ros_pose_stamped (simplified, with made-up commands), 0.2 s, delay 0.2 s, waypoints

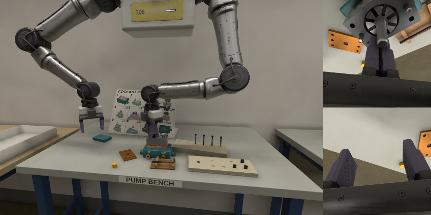R 119 -301 990, 0 0 -100, -57 82 0, 72. L 109 -24 979, 0 0 -100, 73 69 0, 3. Base. Camera 817 111 1240, -97 -13 -21, -13 99 -1
right_pose: {position: {x: 0.1191, y: -0.3008, z: 0.9900}, orientation: {x: -0.299, y: 0.954, z: -0.001, w: 0.002}}
right_gripper: {position: 0.0718}
left_pose: {position: {x: 0.1088, y: -0.0236, z: 0.9795}, orientation: {x: -0.395, y: -0.919, z: 0.000, w: 0.000}}
left_gripper: {position: 0.0027}
base: {forward: 0.0000, left: 0.0000, turn_left: 0.000}

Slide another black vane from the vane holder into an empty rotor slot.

right_pose: {position: {x: 0.1197, y: -0.3001, z: 0.9898}, orientation: {x: -0.305, y: 0.952, z: -0.001, w: 0.002}}
left_pose: {position: {x: 0.1087, y: -0.0234, z: 0.9774}, orientation: {x: -0.395, y: -0.919, z: 0.000, w: 0.000}}
left_gripper: {position: 0.0000}
